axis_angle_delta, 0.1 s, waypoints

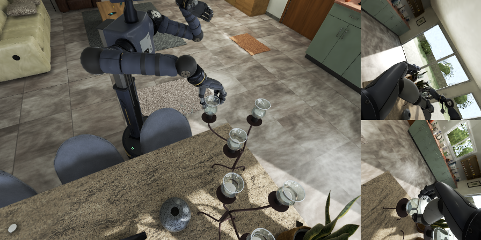R 582 -368 525, 23 -19 -96, 64 77 0, 47, tips 15 14 125, 21 75 126, 4 78 126, -13 77 122, -28 72 109. L 410 65 708, 23 -97 13, -97 -21 16, 96, tips 15 12 123, 21 -106 124, 4 -106 125, -13 -107 122, -28 -104 102. Camera 621 -932 1087, -18 60 -78, 95 30 1

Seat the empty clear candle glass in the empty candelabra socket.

right position: 0.0 0.0 0.0; rotation: -0.92 -0.39 0.00 0.3; gripper: 7.9; thumb: 0.0 -1.8 -0.1; index: 0.0 2.2 -0.1; middle: 0.0 2.0 -0.1; ring: 0.0 1.8 0.0; little: -0.1 2.2 -0.2
left position: 0.0 0.0 0.0
